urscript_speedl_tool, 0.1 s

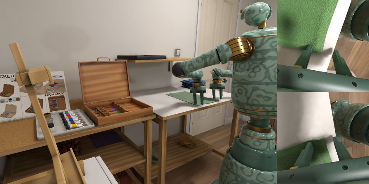R 657 369 1355, 9 99 -15, 51 -17 -84, 50. L 455 371 1226, 9 98 -16, 52 -18 -84, 50. Base. Camera 397, 0 23 97, 100 0 0

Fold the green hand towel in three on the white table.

speedl(in_tool([0.001, 0.014, -0.075, 0.43, -0.03, 0.00]), a=5) # right
rq_move(139) # right
speedl(in_tool([0.004, 0.005, -0.077, 0.43, -0.04, -0.01]), a=5) # left
rq_move(139) # left
set_base([0.000, 0.000, 0.00])
